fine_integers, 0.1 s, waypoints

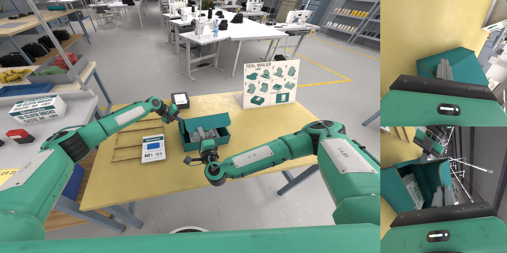R 551 -65 167, 98 18 1, -1 0 100, 7. L 722 10 69, 9 -74 -66, 9 -66 75, 0. Base. Camera 135 -3 635, 69 -3 -72, -4 -100 0
55089,-6524,16694,11077,13310,13532,748,72175,1041,6904,22927,1523,604,0,0,0,0

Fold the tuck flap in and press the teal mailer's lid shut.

55195,-6530,15811,11211,13349,13402,798,72168,1065,6903,22928,1502,569,0,9,9,-9
